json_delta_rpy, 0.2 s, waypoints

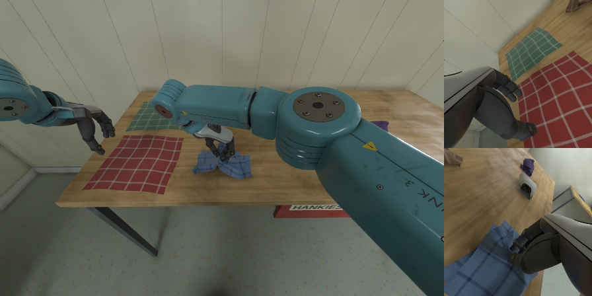R 552 8 856, 0 0 -100, 0 -100 0, 0, tips 16 43 122, 21 57 125, 4 56 124. L 533 320 932, 0 -1 -100, -98 -18 0, 54, tips 15 -12 124, 21 -81 125, 4 -81 126. Base. Head 0 45. Camera 211 0 1227, 71 0 -71, 0 -100 0

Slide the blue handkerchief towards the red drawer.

{"right": {"position": {"x": -1.0, "y": -1.0, "z": 12.0}, "rotation": {"roll": 0.0, "pitch": 0.1, "yaw": 0.0}, "thumb": {"thumb_x": 3.5, "thumb_y": 30.9, "thumb_z": -17.2}, "index": {"index_x": -2.3, "index_y": -23.5, "index_z": -11.4}, "middle": {"middle_x": 0.9, "middle_y": -10.5, "middle_z": -5.2}}, "left": {"position": {"x": 0.1, "y": 0.1, "z": -0.2}, "thumb": {"thumb_x": 0.1, "thumb_y": 0.2, "thumb_z": 0.0}, "index": {"index_x": 0.0, "index_y": -0.2, "index_z": 0.0}, "middle": {"middle_x": 0.1, "middle_y": 0.5, "middle_z": -0.7}}, "base": {"forward": 0.0, "left": -0.1, "turn_left": 0.0}}
